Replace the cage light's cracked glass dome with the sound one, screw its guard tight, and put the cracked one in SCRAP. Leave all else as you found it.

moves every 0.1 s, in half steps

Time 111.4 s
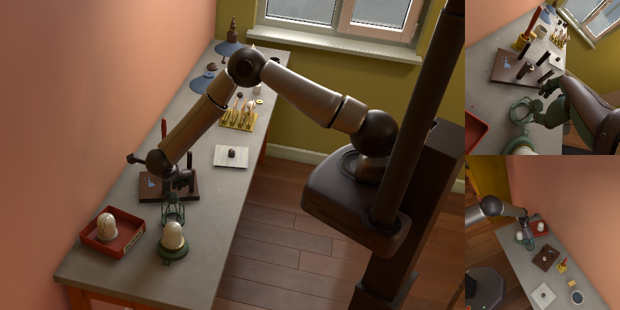C537 R468750524501600500531500595037t516523623i524575625m507576625r490540565l479539558e517630510

R503528500500484503500t499501501i500496500m500496500
R503520500501488502500t499497501m500496501e493510490
R503510500i500496500m500496500
R502504499500496500500i500496500m500496500
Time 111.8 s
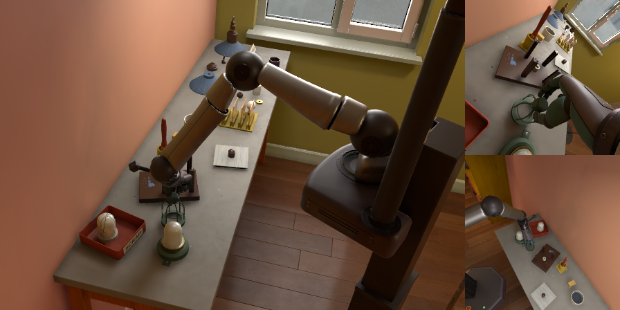C537 R468754524500600500523500597035t515521625i524570625m507572625r490540566l479539560e516632509

Rt500499500i500496500m500495500
Ri500496500m500496500
Ri500495500m500496500
Ri500495500m500495500
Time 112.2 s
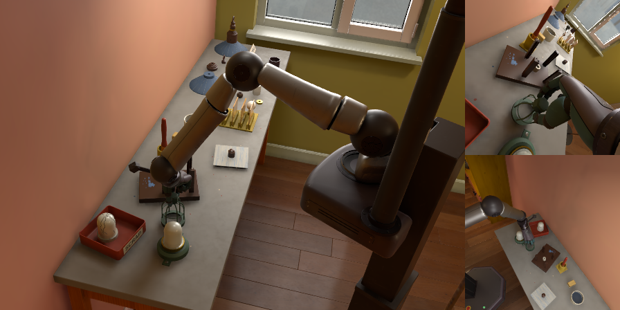C537 R468755524500600500523500597031t515520625i524566625m507566625r490540566l479539560e516632509

Ri500495500m500495500
Ri500501500m500495500
Rt501505499i500499499m500499499
R503494500t501512498i499496499m500497499r500500498l500500498
